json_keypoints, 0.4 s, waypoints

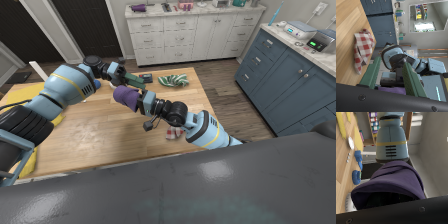R 458 100 1061, 44 89 13, -18 -6 98, 19. L 532 31 1045, -44 -88 -18, -36 -1 93, 41. Base. Head -10 55. Camera 140 -12 1381, 57 -10 -82, -17 -99 0
{"right": {"points": [405.0, -6.7, 1045.6, 461.9, 100.7, 1042.1, 454.8, 98.5, 1080.8]}, "left": {"points": [585.4, 136.1, 1067.2, 521.1, 30.6, 1073.6, 543.0, 31.2, 1017.1]}, "base": [0.0, 0.0, 0.000], "head": [-0.172, 0.958]}

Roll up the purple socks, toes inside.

{"right": {"points": [404.9, -6.7, 1045.7, 461.9, 100.8, 1041.6, 454.6, 98.5, 1081.3]}, "left": {"points": [583.3, 135.3, 1105.9, 510.0, 35.0, 1099.4, 549.8, 30.8, 1047.5]}, "base": [0.0, -0.1, 0.000]}
